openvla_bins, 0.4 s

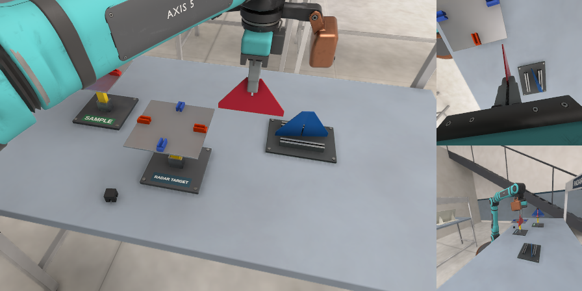R 70 -123 578, -1 69 72, 20 -71 68, 2. Base. Camera 557, 1 -69 -72

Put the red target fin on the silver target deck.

55 133 113 128 128 128 0 128 128 128
